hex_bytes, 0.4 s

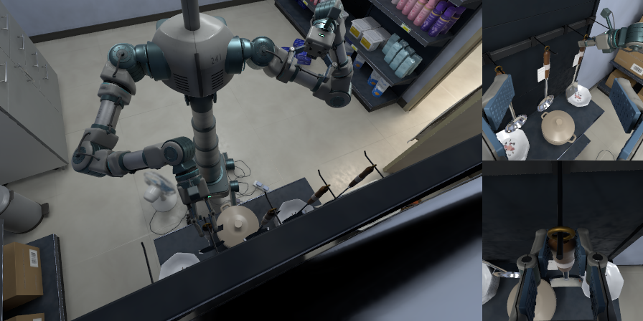R -51 657 157, 35 56 -75, -91 0 -42, 26. L 206 442 522, -35 24 -91, -94 -9 34, 96. Camera 1944, 5 87 49, 100 -6 0

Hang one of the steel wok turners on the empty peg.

7B28015F1800800800FFB800800800800800800000
